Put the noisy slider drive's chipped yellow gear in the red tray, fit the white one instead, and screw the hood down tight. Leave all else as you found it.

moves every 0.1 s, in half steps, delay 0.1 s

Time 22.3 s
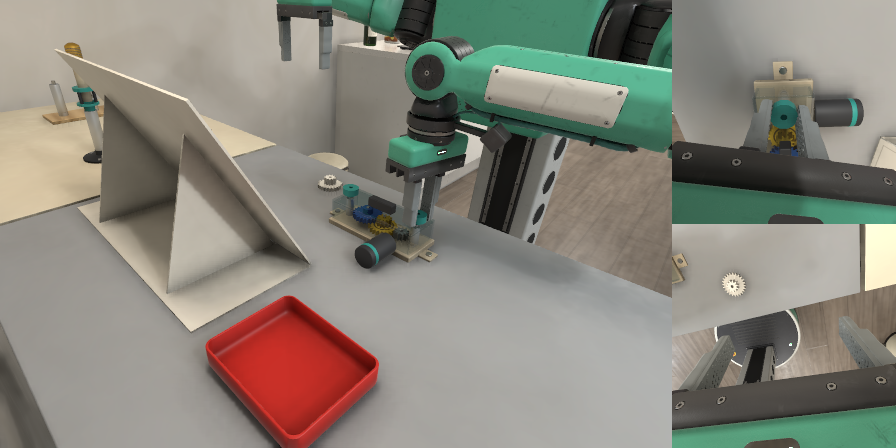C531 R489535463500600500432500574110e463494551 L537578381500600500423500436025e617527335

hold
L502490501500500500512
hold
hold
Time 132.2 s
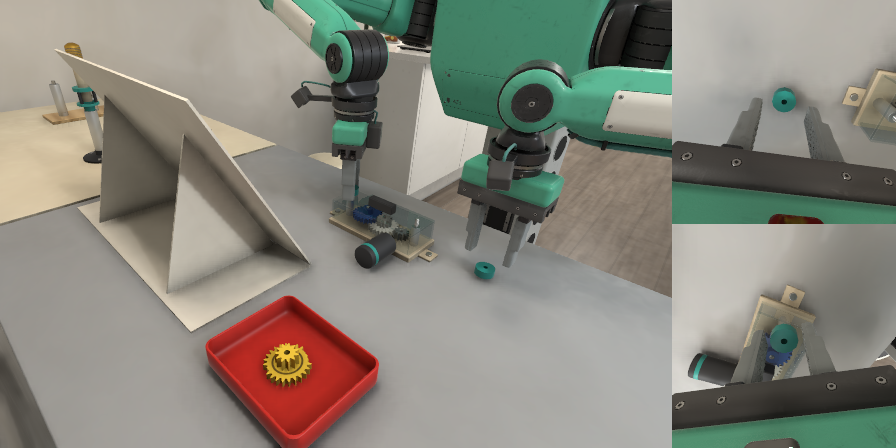C531 R512578406500600500499500600037e467494482 L561582365500600500427500568045e647525332

R499498502499386502500
R499498502499386502500
R501498502500412500500e498510499
R501498502500458500500
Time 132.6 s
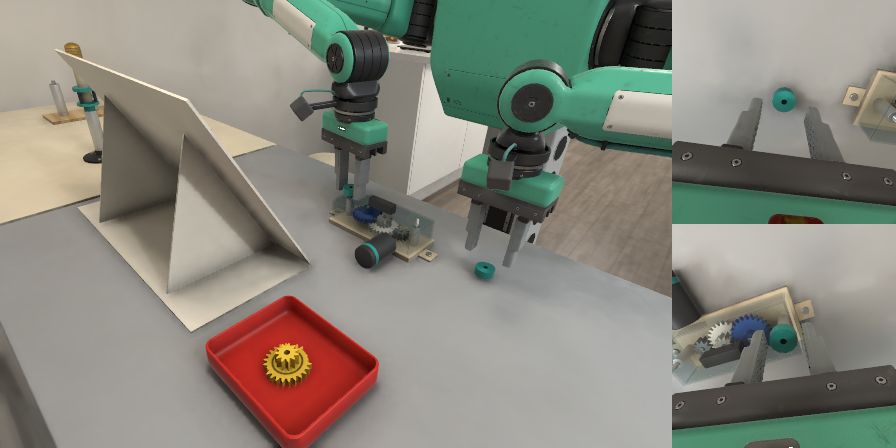C531 R512579406500600500428500570037e467497483 L561582365500600500427500568045e647525332

R501498502500490500463
hold
hold
hold
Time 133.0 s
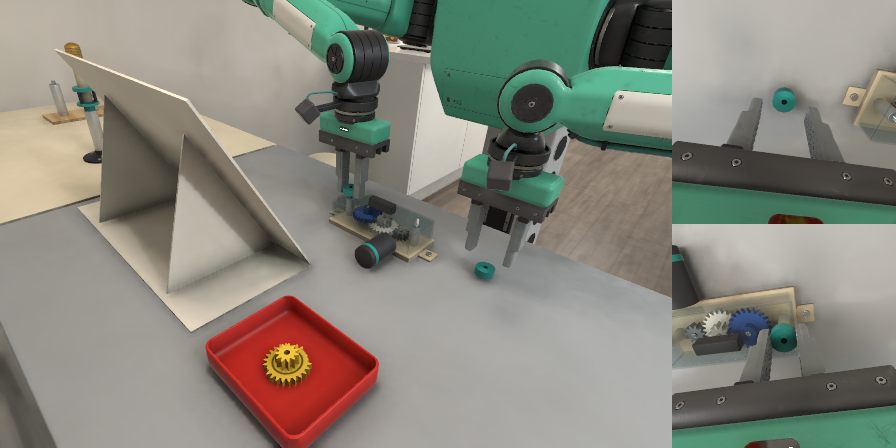C531 R512578406500600500425500566025e467497483 L561582365500600500427500568045e647525332

R499498504500526500500
R499498504500572500500
R499498504500606500500e506488495
R499498504500616500500
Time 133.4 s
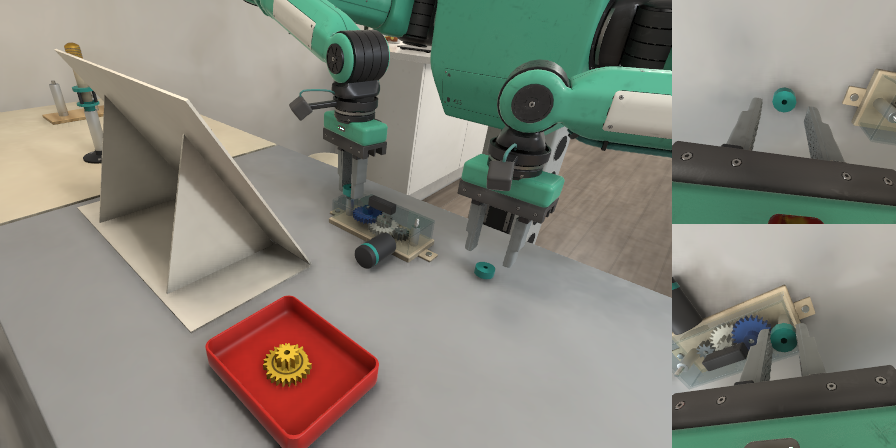C531 R512578406500600500463500593025e467495482 L561582365500600500427500568045e647525332

R499498504500616500500
R499498504500614500500e506488494
R499498504500616500500
R499498504500616500500
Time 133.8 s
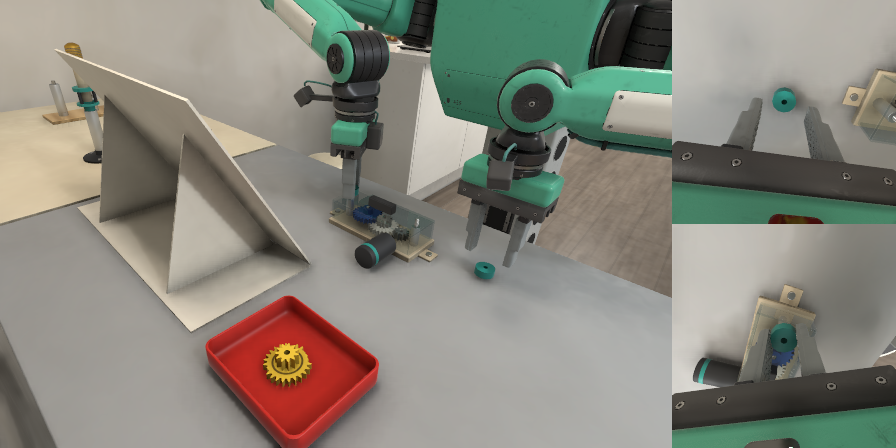C531 R512579406500600500547500588025e468492482 L561582365500600500427500568045e647525332

R499498504500616500500e505484497
R499498504500616500500
R499500504500616500500e508482494
R499500504500616500500
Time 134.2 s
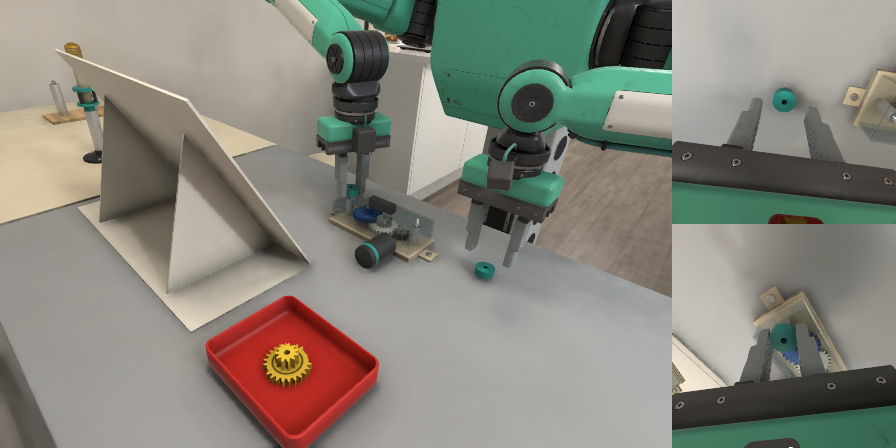C531 R512579406500600500598500521025e470488481 L561582365500600500427500568045e647525331

R499500504500614500500
R499498504500614500500e510480495
R499498504500614500500
R499500504500614500500
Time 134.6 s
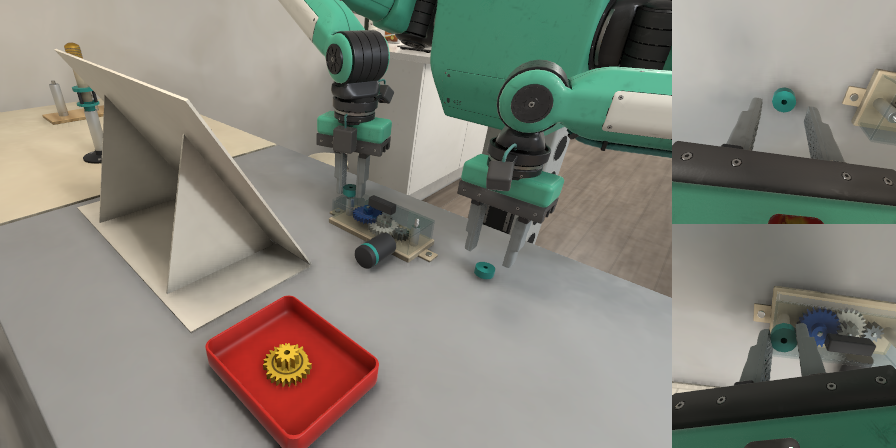C531 R512579406500600500579500439025e472484480 L561582365500600500427500568045e647525332

R499500504500614500500e513476491
R499500504500608500500
R499500504500596500500
R499498504500582500500
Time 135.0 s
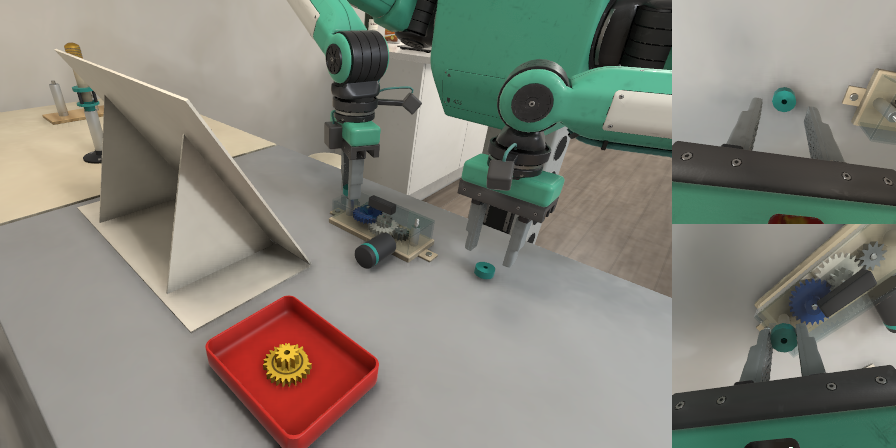C531 R512579406500600500514500401026e475479479 L561582365500600500427500568045e647525332

R499498504500558500500
R499498504500528500500
hold
hold
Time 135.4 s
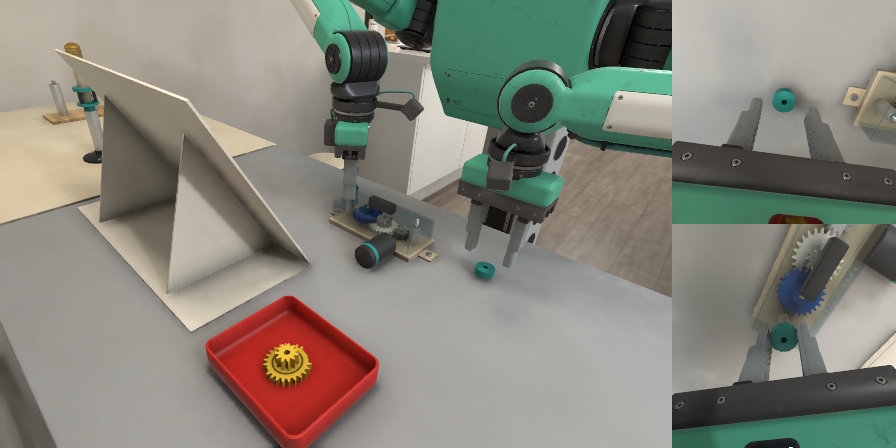C531 R512579406500600500488500401027e476477478 L561582365500600500427500568045e647525332

R501498504500502500513 L499510502500500500497
L499524502
L501528502
L499526502
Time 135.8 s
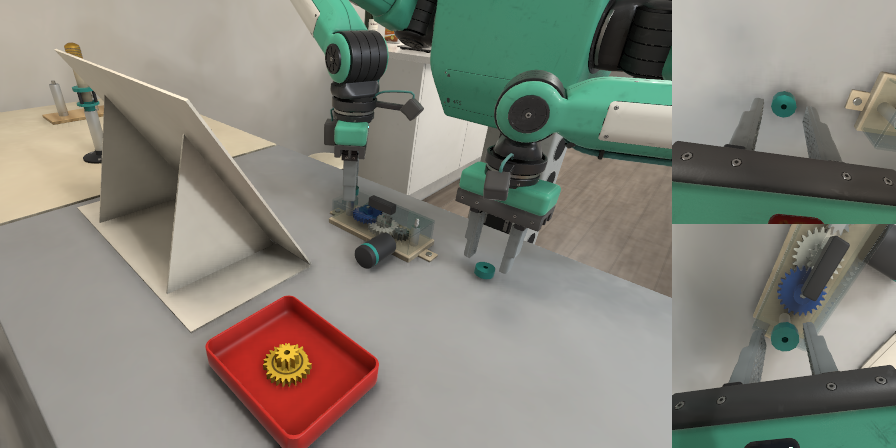C531 R512579407500600500488500401040e476477478 L561586365500600500427500568042e647527332

L499522502
L499514502
L499506502
hold
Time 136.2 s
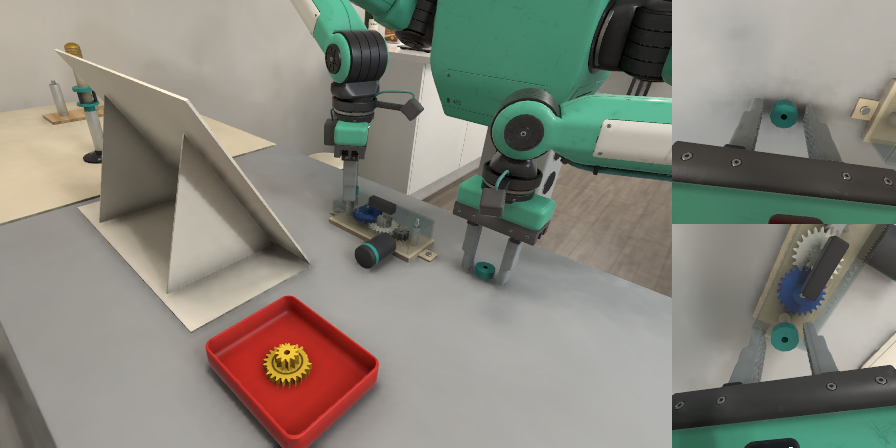C531 R512579406500600500487500401040e476477478 L560590364500600500427500568042e647529332

hold
L501498502500500500460
L501498502500500500460
L501498502500500500466
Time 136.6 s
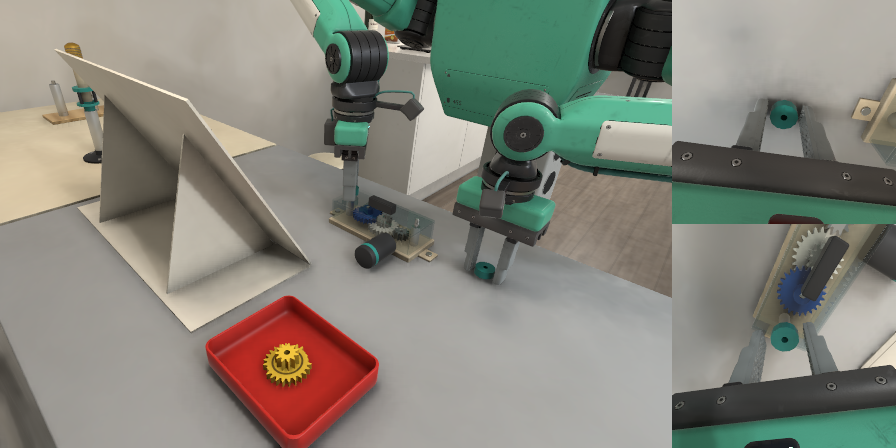C531 R512579406500600500488500401040e476477478 L560590364500600500427500568025e647529332

hold
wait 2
R499466502 L499472502500488500500
R496434505500502500500 L499444504500472500500
R482428526500504500500 L493420508500442500500e484468497
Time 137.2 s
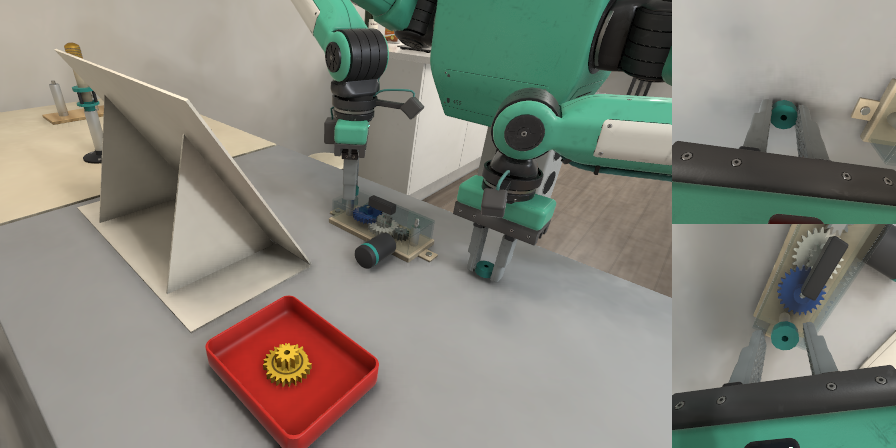C531 R512574406500600500487500401040e476474481 L560586364500600500423499563025e647527332

R460440550500506500500 L483412516499414498500e466460496
R441464570500506500500e476482585 L454430534499402498500
R429486581500506500500e475492589 L429458554501398498500
R429498581500506500500 L421484562500398500500
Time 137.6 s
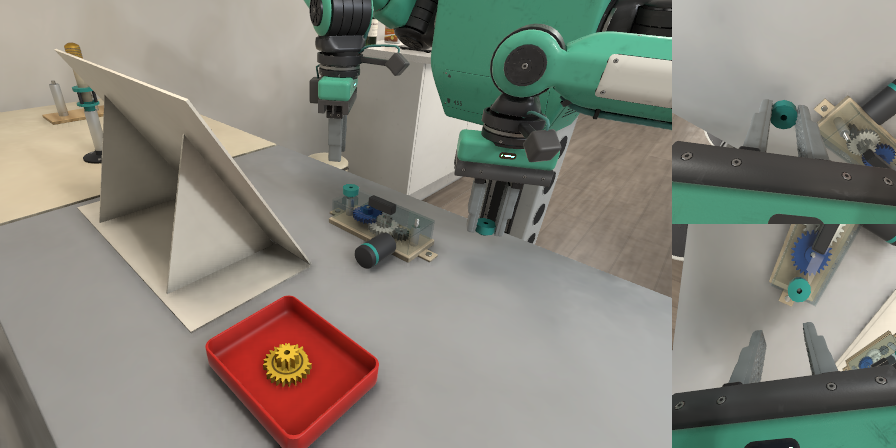C531 R502563418500600500483500401040e471469499 L553570370500600500400500504025e634520331

R432500578500506500500 L424498558500400500500
R446498567500506500500e478520579 L442512545500418500500
R462498549502506501500e478534560 L466520529500442500500
R482498526502504501500e484530531 L486522512499468502500
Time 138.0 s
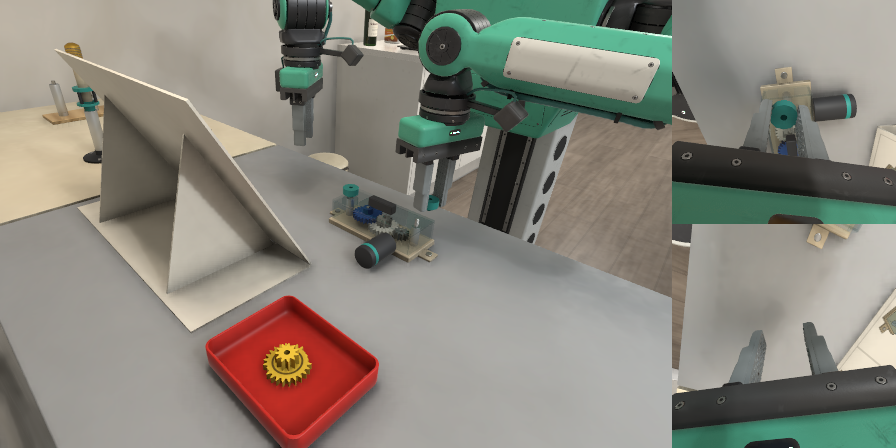C531 R488563433501600499479500402040e466473517 L538571380501600500419500442025e617522334

R495500509 L497518503
R502498501 L504508499
hold
R502498501
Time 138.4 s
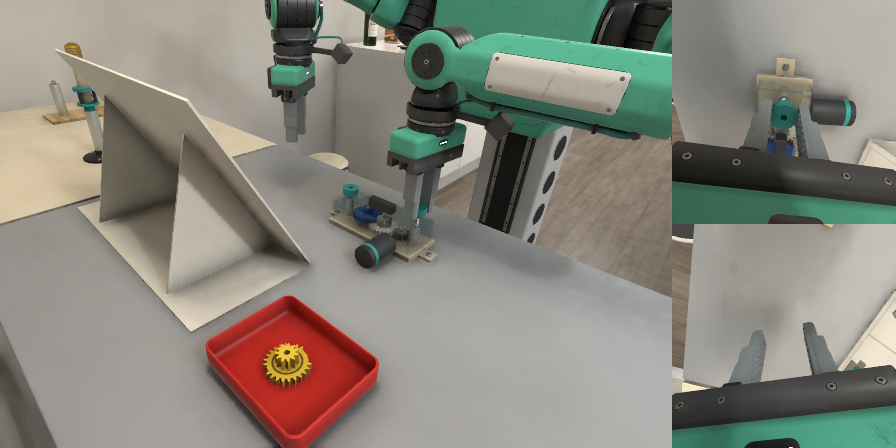C531 R487564435500600500478500403040e465475519 L537575381500600500424500435025e617524334

hold
hold
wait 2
R504498499 L502498499
hold
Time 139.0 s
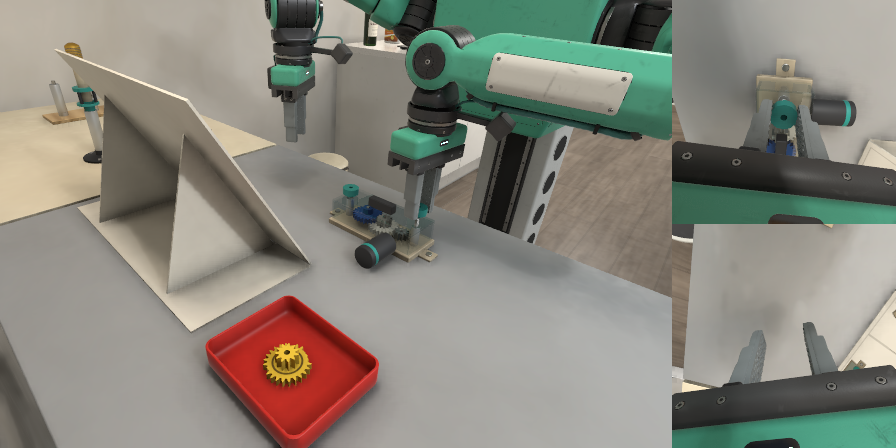C531 R487564435500600500478500403040e465475519 L537574381500600500424500435025e617524334

hold
hold
L501502502
L503506503
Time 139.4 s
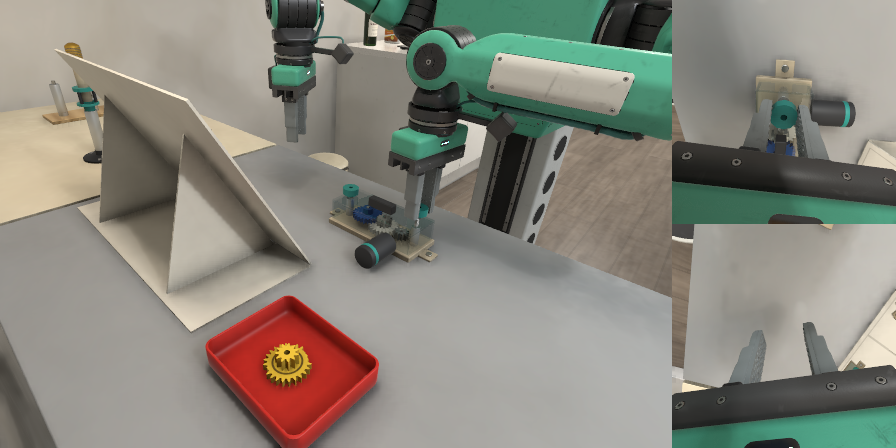C531 R487564435500600500478500403040e465475518 L537575381500600500424500435025e617524334

L503506503
L502506501
L502508501
L501510502
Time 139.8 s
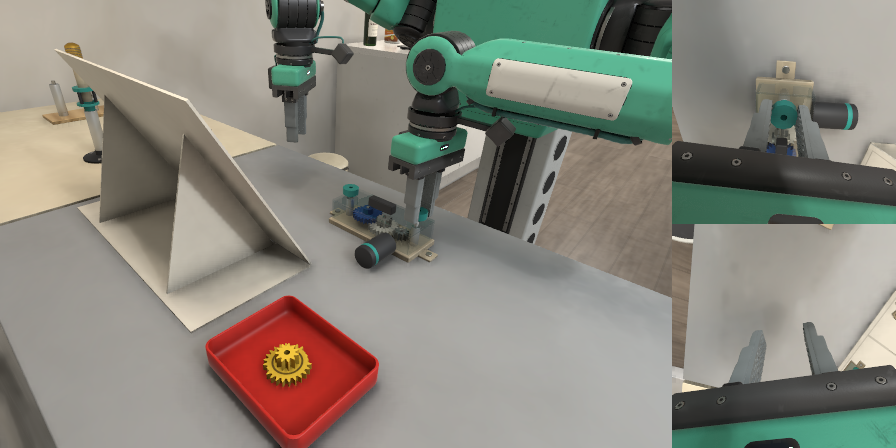C531 R487564435500600500478500403040e465475518 L538577381500600500424500435025e617525334

L501506502
hold
hold
L501504502500548500500
L501504502500598500500
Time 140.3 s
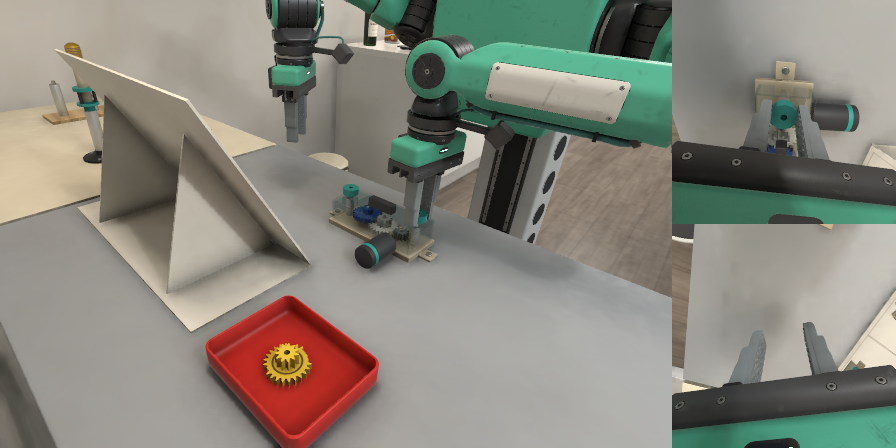C531 R487564435500600500478500403040e465475518 L537577381500600500416500446025e617525334

L501504502500616500500
L503504503500620500500
L503504503500620500500
L504504501500618500500e500494500
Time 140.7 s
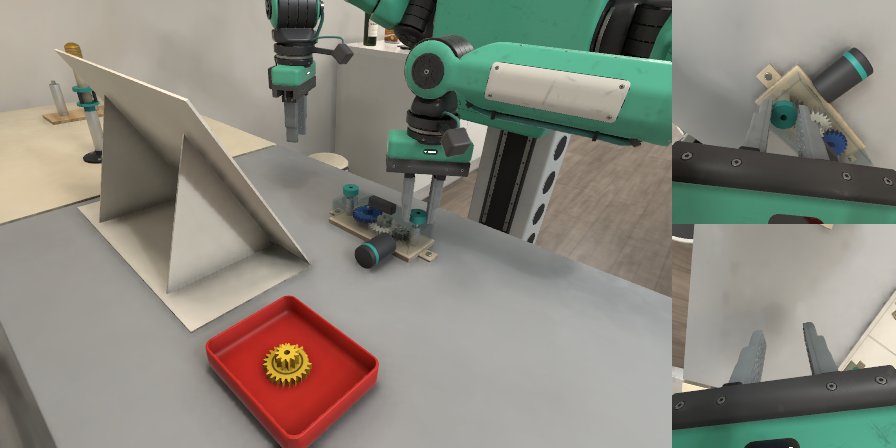C531 R487564435500600500478500403040e465475518 L537577381500600500405500530025e617524334

L504502501500618500500
L506502502500618500500
L506502502500618500500
L506502502500618500500
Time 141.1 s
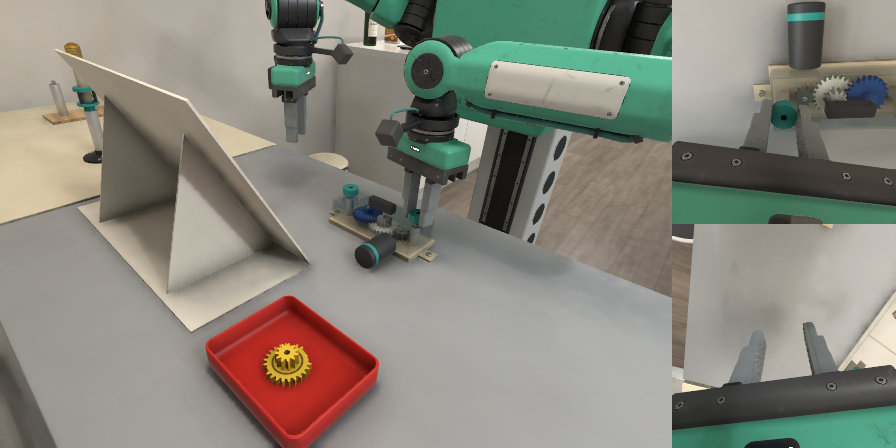C531 R487564435501600500477500403040e465474518 L537577381500600500463500593025e617523334

L506502502500618500500e501490498
L506502500500618500500
L506502500500618500500
L506502500501618498500
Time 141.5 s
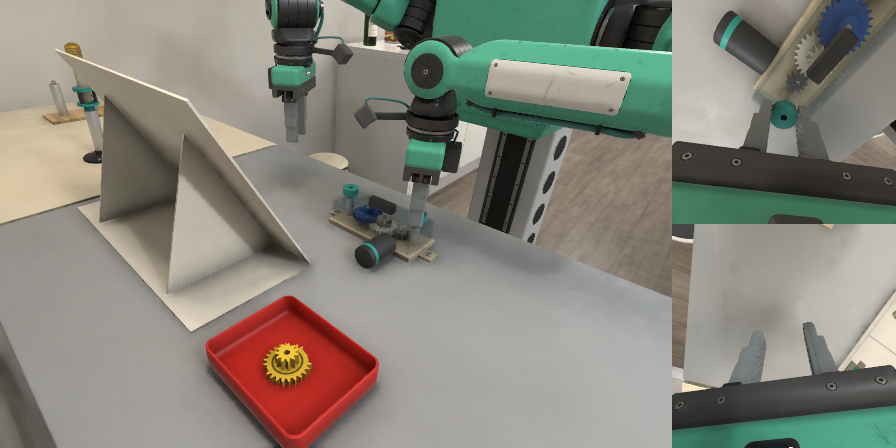C531 R487564435501600500478500403040e465475519 L537577381499600500549500587025e617521334

L506502500501618498500
L505502497500618500500e500492500
L505502497500620500500
L505502497500620500500
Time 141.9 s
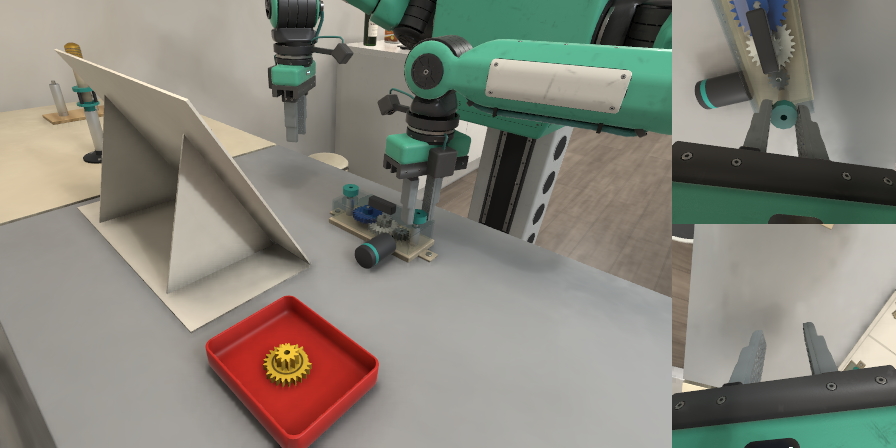C531 R487563435500600500478500403040e465475518 L537577381500600500599500517025e617520334

L505502497500616500500
L505502497500618500500
L503502497500618500500
L503502497500618500500e500496500
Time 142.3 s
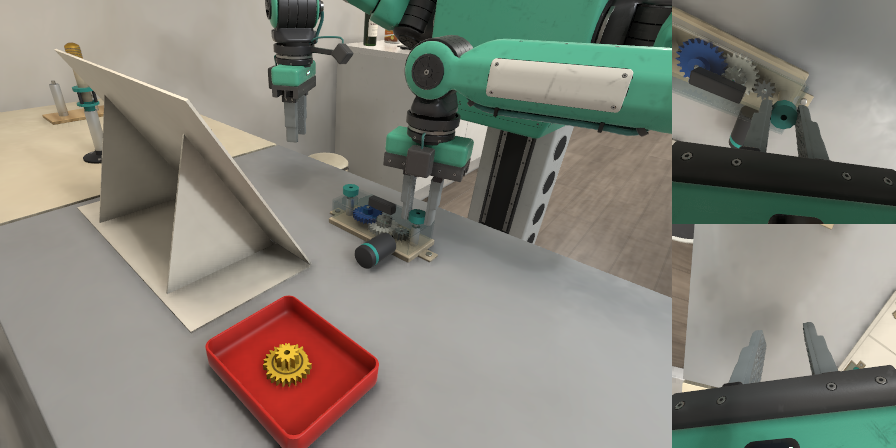C531 R487564435500600500478500403040e465475518 L537577381500600500576500435025e617520334

L503502497500618500500
L502502499500620500500
L502502499500618500500
L502502499500610500500
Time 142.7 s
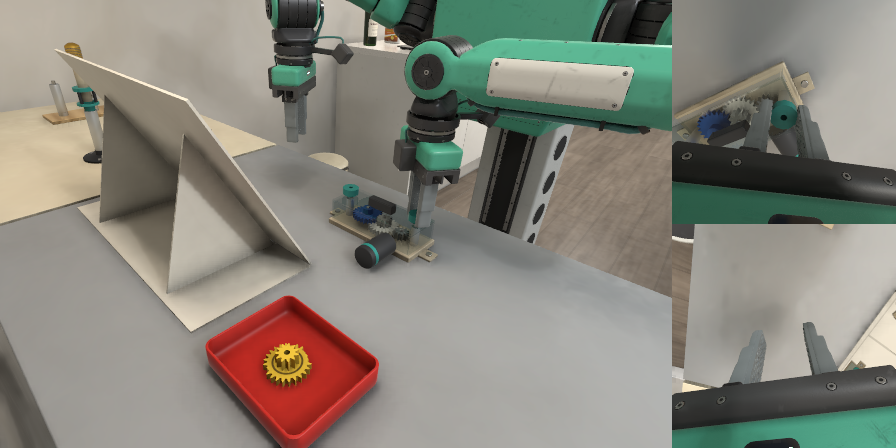C531 R487564435500600500478500403040e465474518 L537577381500600500497500400025e617519334

L502502499500568500500
L502502499500524500500
L502502499500506500500
hold
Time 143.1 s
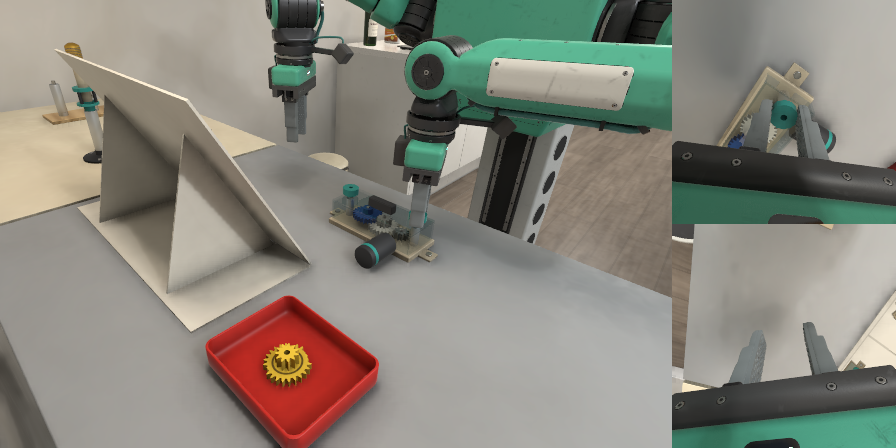C531 R487564435500600500478500403040e465474518 L537577381500600500467500406025e617519334

hold
L502502501500500500512
Le498494499
hold
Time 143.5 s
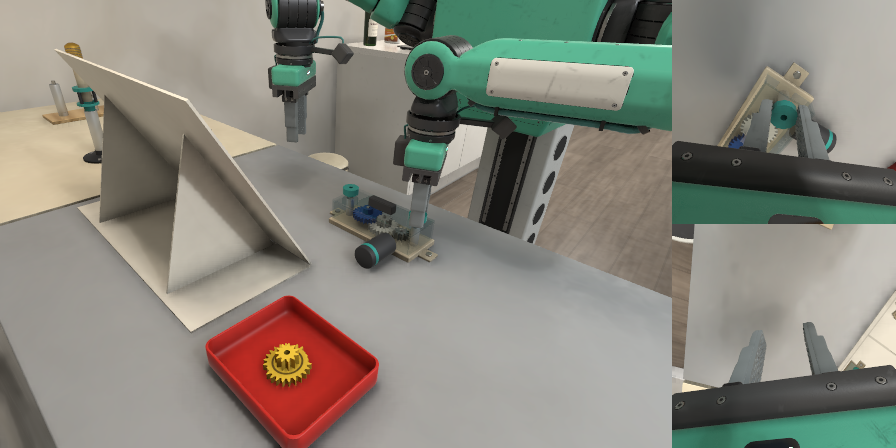C531 R487564435500600500478500403040e465475518 L537578381500600500467500406037e617518334

hold
L502494501500492500500
L502498501500452500500
L502500501500412500500
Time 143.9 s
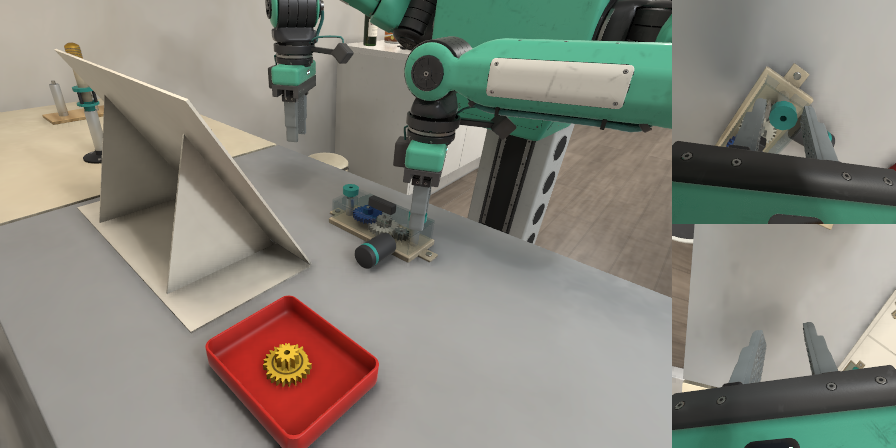C531 R487563435500600500478500403040e466475519 L537578381500600500482500402037e617518334

L502500501500392500500
L502498501500388500500
L501498502500388500500
L501498502500388500500
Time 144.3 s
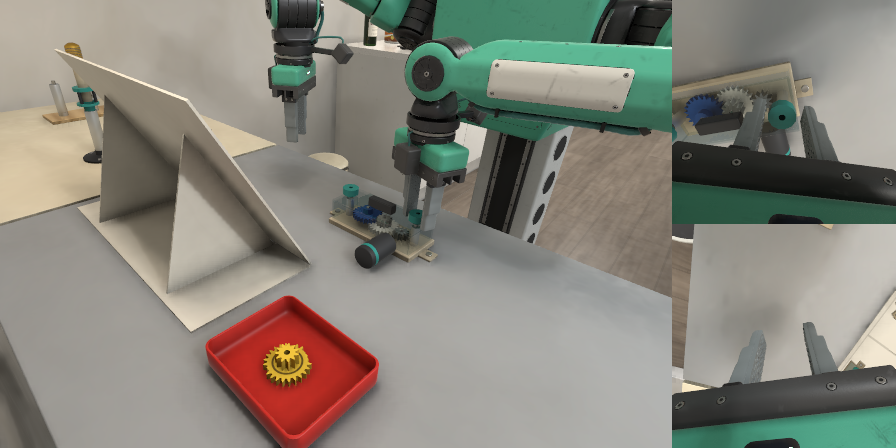C531 R487564435500600500478500403040e466476519 L537578381500600500560500420037e617519334

L502498501500388500500
L502498501500388500500e498498501
L502498501498388499500
L502498501498388499500
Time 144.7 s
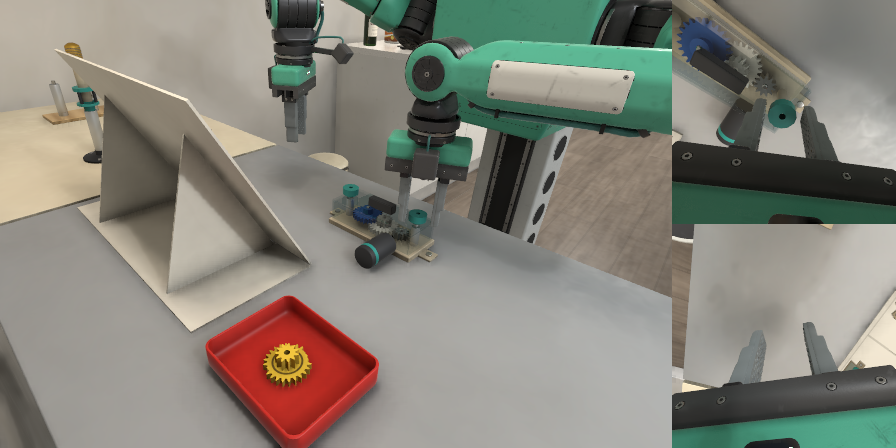C531 R487563435500600500478500403040e466475519 L538577381500600500600500492037e617519334

L501500502500390500500
L499498502500390500500
L502498501500390500500
L502498501500388500500
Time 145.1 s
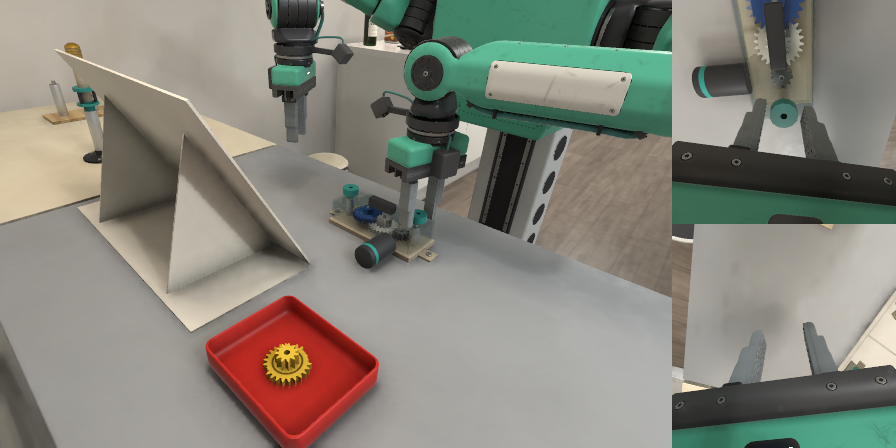C531 R487564435500600500478500403040e466475519 L537578381500600500572499569037e617521334

L502498501500388500500
L502498501498390499500e498500501
L502498501498390499500
L501498502500388500500
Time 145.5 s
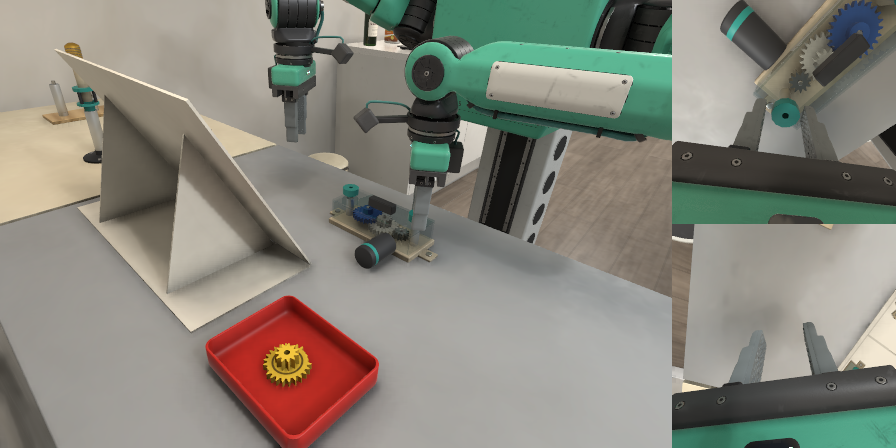C531 R487563435500600500478500403040e465474518 L537577381500600500497500600037e617522334

L501500502500386500500
L502498501498388499500
L502498501498388499500e498498499
L501498502500390500500
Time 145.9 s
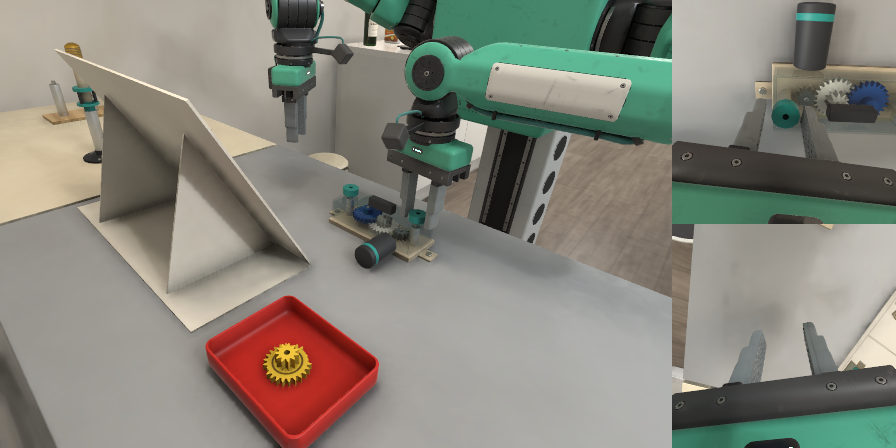C531 R487564435500600500478500403040e465475518 L538578381500600500423500563037e617523334

L501496502500388500500
L502498501500388500500
L502498501500390500500
L502498501500396500500
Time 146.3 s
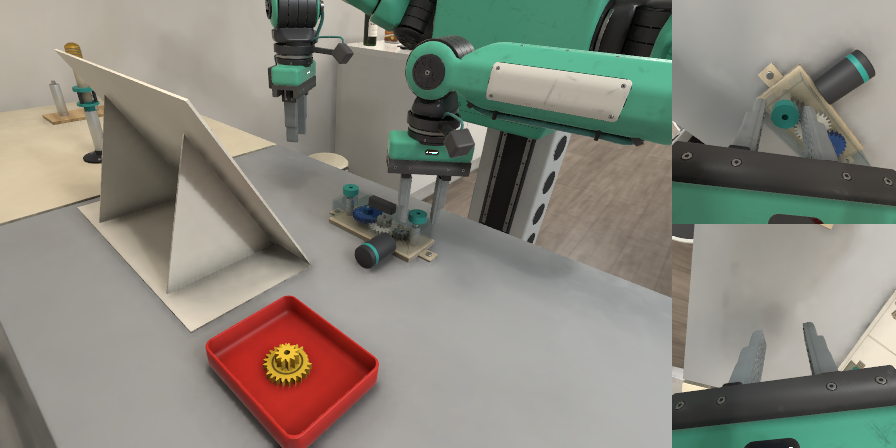C531 R487564435500600500478500403040e465475519 L538577381500600500401500484037e618524334

L502498501498434499500
L502498501498476499463
hold
hold
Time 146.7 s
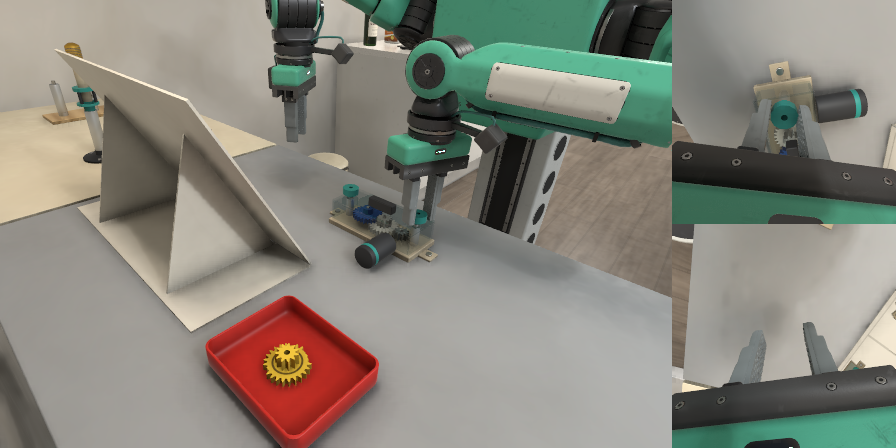C531 R487564435500600500478500403040e465475519 L537577381500600499410500456025e617525334

hold
L501498502500508500500
L501500502500548500500
L501500502502590501500
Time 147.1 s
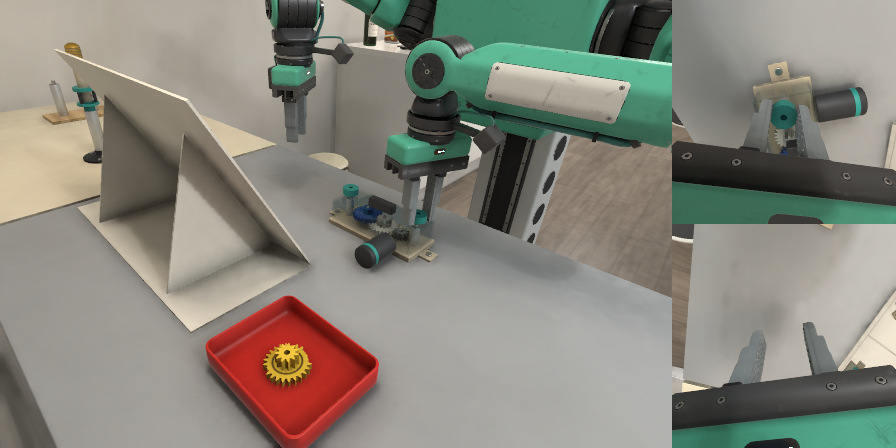C531 R487564435500600500478500403040e465475519 L537577381500600499405500470025e617525334

L503500503500608500500e500492500
L503500503500612500500
L503500503500614500500
L506500502500614500500
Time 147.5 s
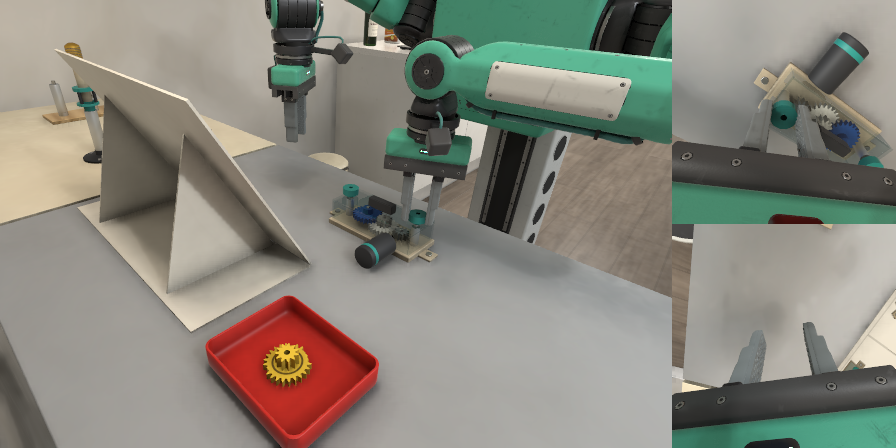C531 R487564435501600500478500403040e465474518 L537577381500600500413500550025e617523334

L506500502500612500500
L506500502500612500500e500494500
L506500502501614498500
L506500502501614498500
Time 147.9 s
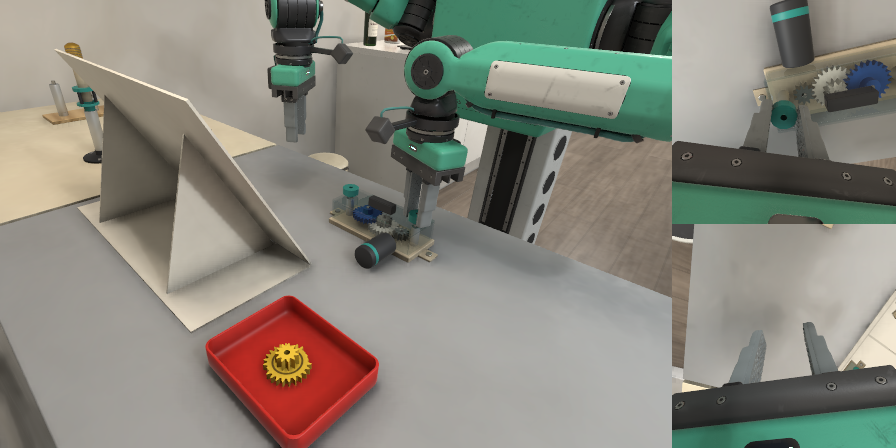C531 R487564435501600500477500403040e465474518 L537577381500600500480500598025e617522334

L506500500500612500500
L506500500500614500500
L507500498501614498500e498490499
L507500498500614500500
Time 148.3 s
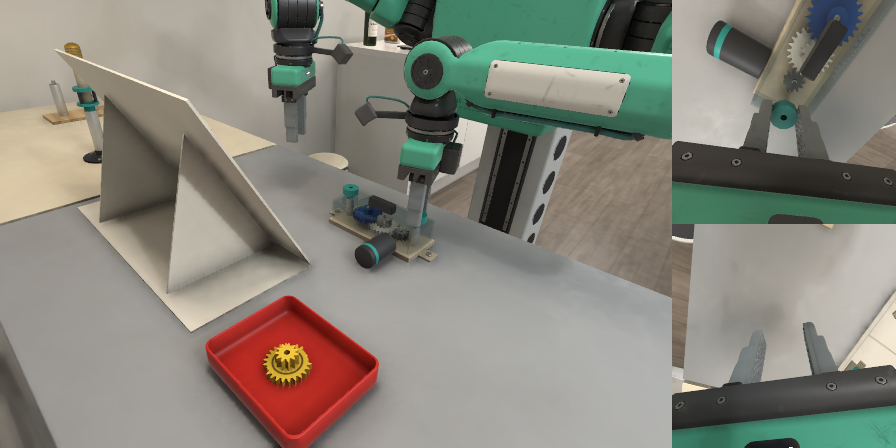C531 R487564435500600500478500403040e465474518 L537577381500600500560500580025e617521334

L507500498500612500500
L505500497500612500500
L505500497500612500500
L505500497498612499500
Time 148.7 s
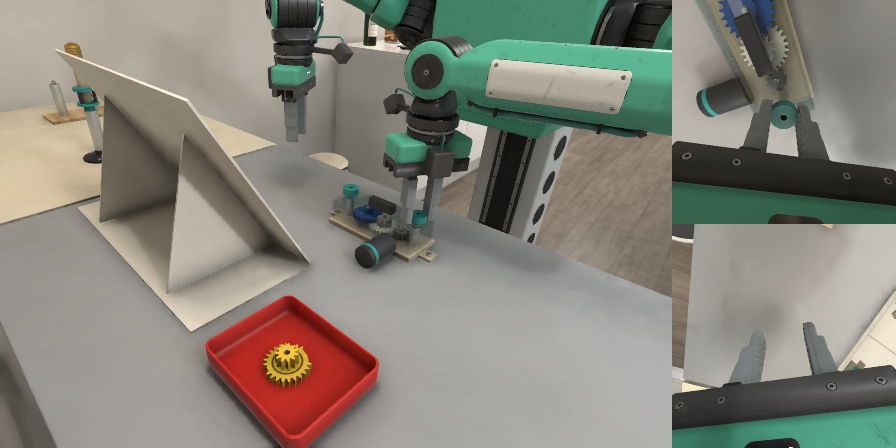C531 R487564435500600500478500403040e465475519 L537577381500600500600500507025e617521334

L505500497500612500500e500494500
L503500497500612500500
L503500497498612499500
L503500497500612500500
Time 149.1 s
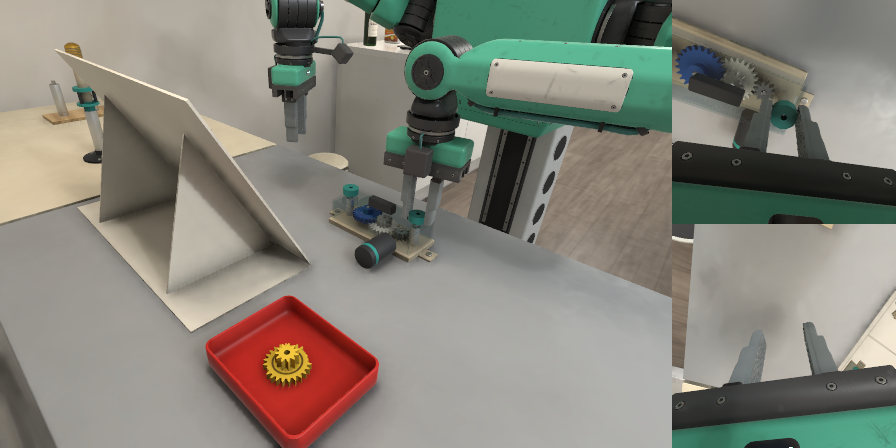C531 R487564435500600500478500403040e465474518 L537577381500600500572500431025e617519334

L503500497500612500500
L503500497499614502500e498492501
L501500498499612502500
L501500498499604502500
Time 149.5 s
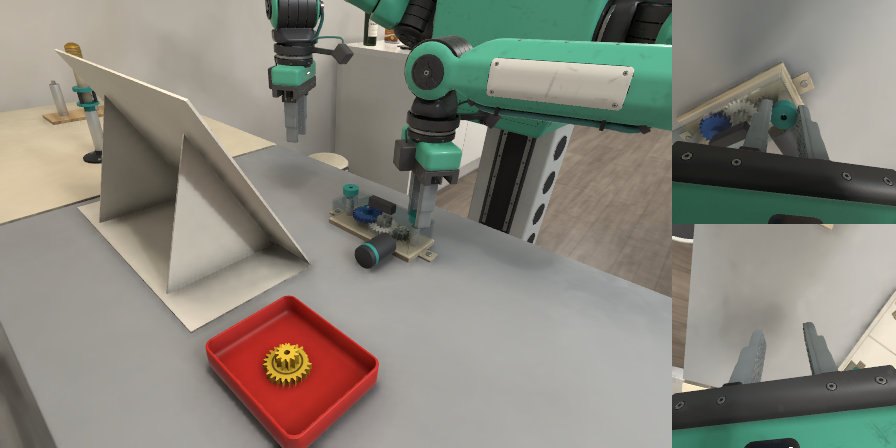C531 R487564435500600500478500403040e465475518 L538577381500600500496500400025e617518334

L502500499499566502500
hold
hold
L502500501500500500500
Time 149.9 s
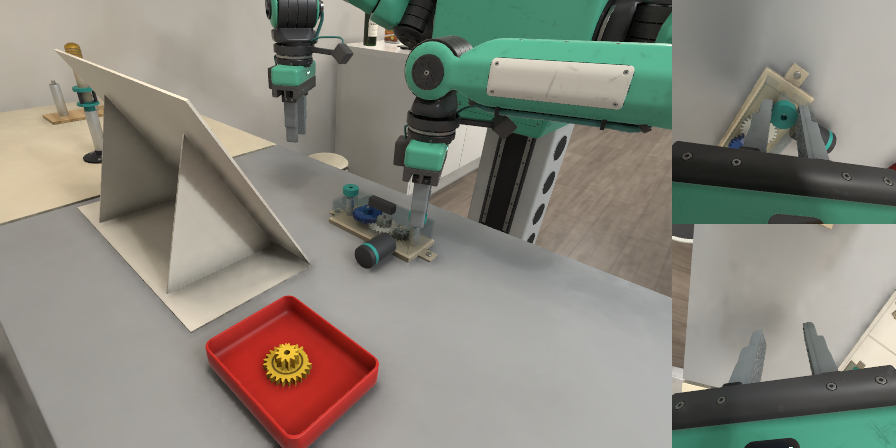C531 R487564435500600500478500403040e465475518 L538577381500600500467500406025e617518334

hold
hold
L502500501500500500512
hold
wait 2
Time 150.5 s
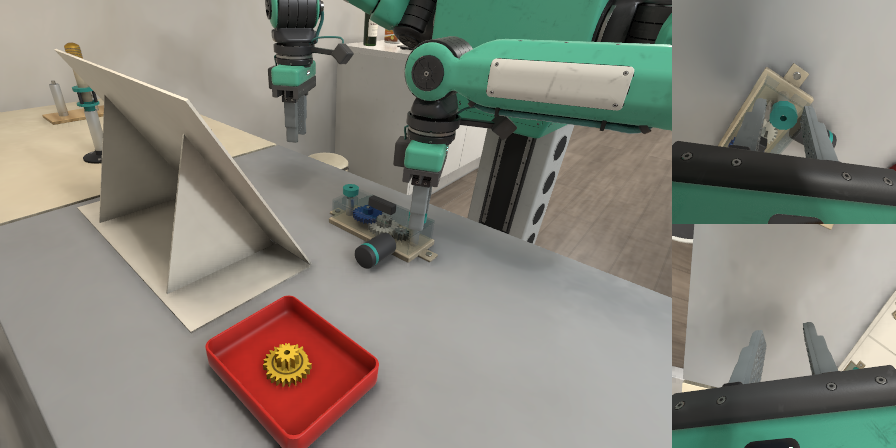C531 R487564435500600500478500403040e465475518 L538578381500600500467500406037e617518334

L502498501500492500500
L502498501500452500500
L500498500500410500500
L499498502500392500500
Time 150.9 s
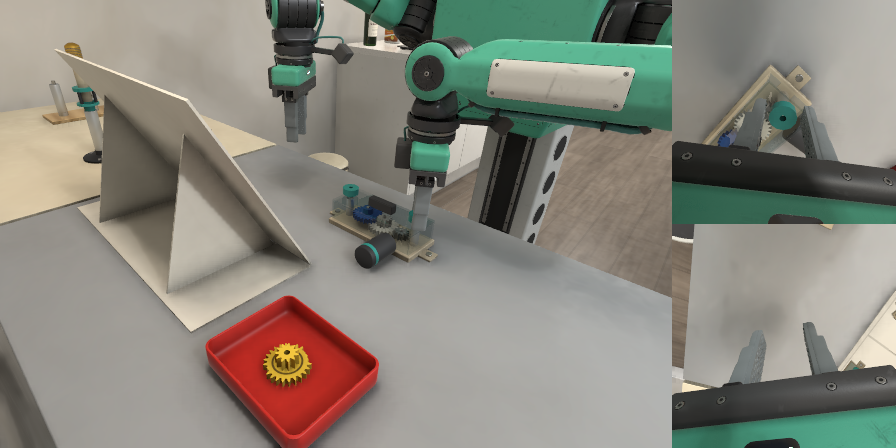C531 R487564435500600500478500403040e465475518 L538578381500600500501500400037e617519334

L501498502500390500500e498500501
L502498501498388499500
L502498501498388499500
L501500502500390500500
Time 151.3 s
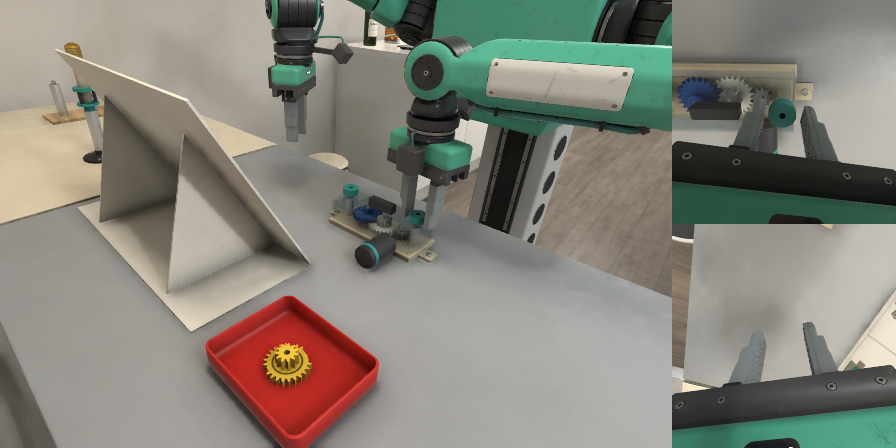C531 R487564435500600500478500403040e465474518 L538578381501600500575499434037e617519334

L501498502499388502500e498502501
L502498501500388500500
L502496501500388500500
L502498501500388500500
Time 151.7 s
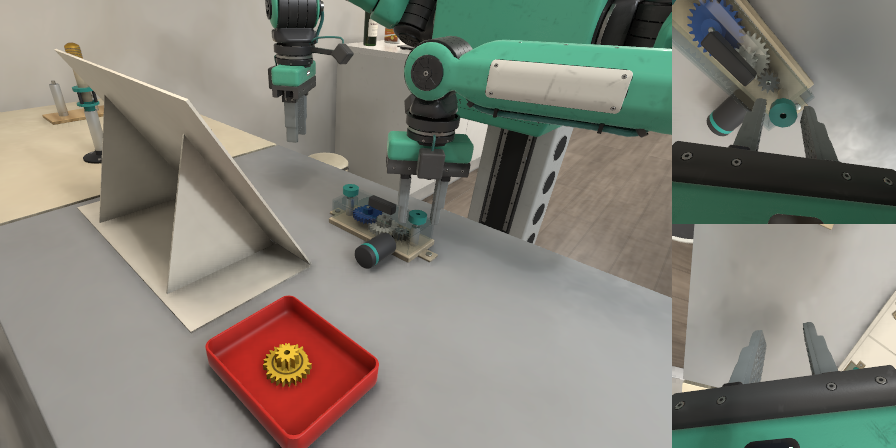C531 R487564435500600500478500403040e465474518 L537577381501600500599499513037e617520334

L502500501500388500500
L502498501500388500500e500504500
L502498501500390500500
L501498502498390499500
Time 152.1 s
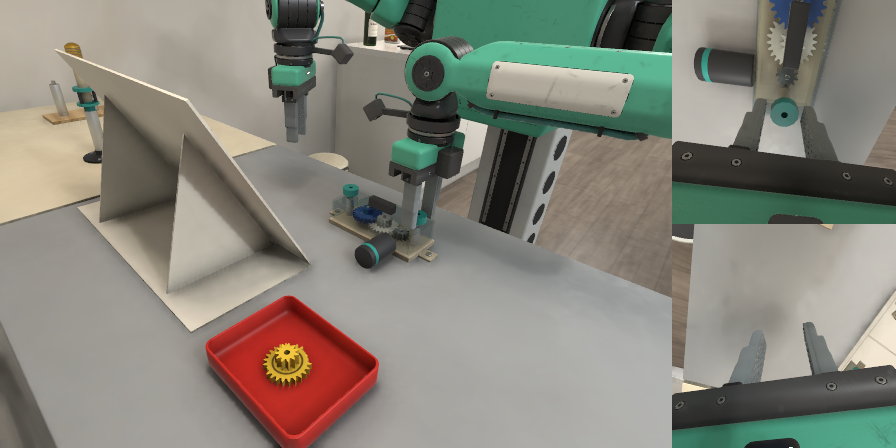C531 R487564435500600500478500403040e465474518 L538578381500600501556499583037e617521334

L501498502498388499500
L501498502500388500500e500504500
L502500501500388500500
L502498501498390499500
